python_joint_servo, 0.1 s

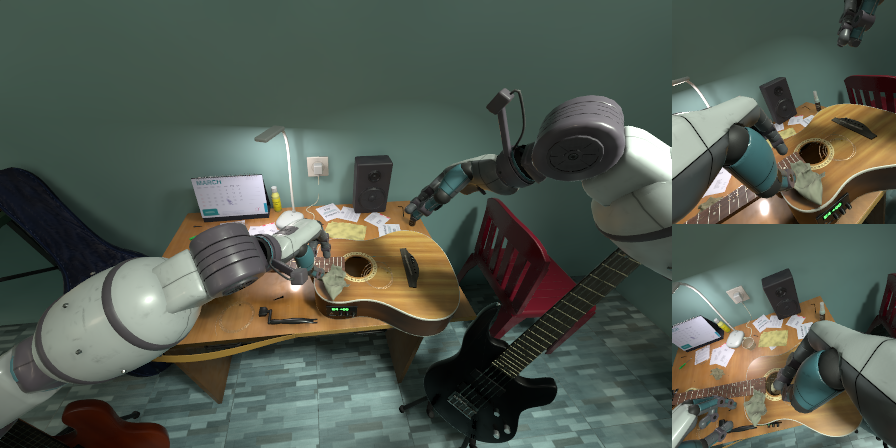R joints 68 67 -26 131 76 -77 96, 607 -210 336, -1 73 -69, 85 -35 -39, 0, tips 14 53 149, 30 58 153, 8 54 87. L joints 71 43 -54 135 31 -69 58, 602 -14 207, 16 -34 -93, -90 34 -28, 13, tips 21 -35 153, 23 -82 155, 9 -54 93. Torso joints 426. Base. Head -6 40. Camera 225 -8 638, 76 -8 -64, -10 -99 0
right.servo_j([1.192, 1.166, -0.446, 2.287, 1.335, -1.339, 1.676])
right.gripper.move(0.000)
right.move_thumb(0.014, 0.053, 0.149)
right.move_index(0.030, 0.058, 0.153)
right.move_middle(0.008, 0.054, 0.087)
left.servo_j([1.246, 0.744, -0.939, 2.354, 0.541, -1.211, 1.020])
left.gripper.move(0.013)
left.move_thumb(0.021, -0.035, 0.153)
left.move_index(0.023, -0.082, 0.155)
left.move_middle(0.009, -0.054, 0.093)
torso.move(0.426)
base.move(0.000, 0.000, 0.000)
head.move(-0.100, 0.700)

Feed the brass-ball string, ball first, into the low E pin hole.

right.servo_j([1.191, 1.166, -0.446, 2.286, 1.335, -1.339, 1.675])
right.gripper.move(0.001)
right.move_thumb(0.017, 0.037, 0.151)
right.move_index(0.030, 0.078, 0.157)
right.move_middle(0.008, 0.054, 0.092)
left.servo_j([1.233, 0.725, -0.984, 2.311, 0.531, -1.111, 0.922])
left.gripper.move(0.024)
left.move_thumb(0.021, -0.027, 0.153)
left.move_index(0.022, -0.089, 0.155)
left.move_middle(0.009, -0.054, 0.092)
head.move(-0.101, 0.700)
